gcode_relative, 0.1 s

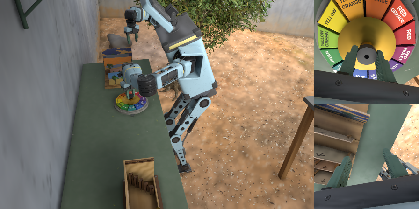R 331 -337 237, 0 0 -100, -87 -49 1, 62. L 397 162 69, 0 -1 -100, -88 -48 0, 34. Base. Camera 437 1589 1071, -12 -79 -61, -99 16 -1

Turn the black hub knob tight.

T2 G91 G1 X0.0 Y0.0 Z0.0 A0.0 B0.0 C0.0 S21.6
